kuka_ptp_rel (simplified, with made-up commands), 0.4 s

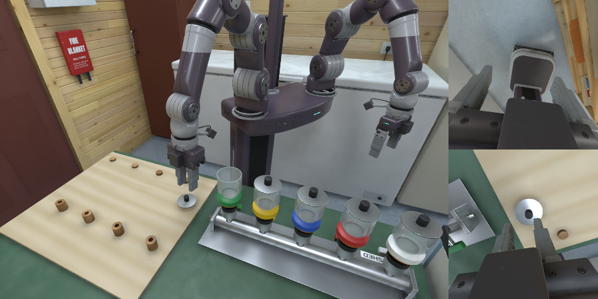R joints 67 11 33 108 1 23 -1, 197 -504 92, 4 -8 -100, -92 -40 0, 33. L joints -9 12 33 105 0 30 9, 392 133 95, 0 0 -100, 0 -100 0, 94. Torso joints 670. Base. Camera 695 -672 537, -72 42 -54, 51 86 -2

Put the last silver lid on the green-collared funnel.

R: PTP_REL {A1 1.24, A2 1.73, A3 1.12, A4 -0.74, A5 0.22, A6 -2.24, A7 -0.61}
L: PTP_REL {A1 -0.03, A2 0.00, A3 -0.01, A4 0.00, A5 -0.02, A6 0.01, A7 0.05}
